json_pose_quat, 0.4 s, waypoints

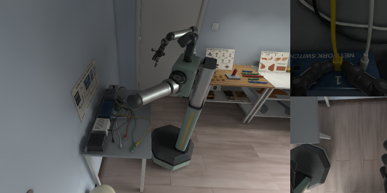R 410 -277 310, 30 13 -95, 43 -91 0, 126, tips 0 -75 145, 23 74 147, 0 74 147, -23 74 147. L 534 373 51, 42 10 -90, -25 97 -1, 7, tips 0 12 143, 23 -78 145, 0 -13 146, -23 -82 144. Base. Camera -69 1124 1016, 29 -72 -63, -91 -41 5
{"right": {"position": [0.410, -0.277, 0.310], "rotation": [0.034, -0.962, -0.215, -0.162], "gripper": 0.126, "thumb": [0.000, -0.075, 0.145], "index": [0.023, 0.074, 0.147], "middle": [0.000, 0.074, 0.147], "ring": [-0.023, 0.074, 0.147]}, "left": {"position": [0.534, 0.373, 0.051], "rotation": [0.222, -0.125, 0.967, 0.024], "gripper": 0.007, "thumb": [0.000, 0.012, 0.143], "index": [0.023, -0.078, 0.145], "middle": [0.000, -0.013, 0.146], "ring": [-0.023, -0.082, 0.144]}, "base": [0.000, 0.000, 0.000]}

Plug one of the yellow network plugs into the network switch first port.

{"right": {"position": [0.412, -0.276, 0.309], "rotation": [0.033, -0.962, -0.215, -0.162]}, "left": {"position": [0.536, 0.373, 0.051], "rotation": [0.230, -0.128, 0.964, 0.026], "gripper": 0.000, "thumb": [0.000, 0.008, 0.141], "index": [0.023, -0.079, 0.145], "middle": [0.000, -0.005, 0.143]}}
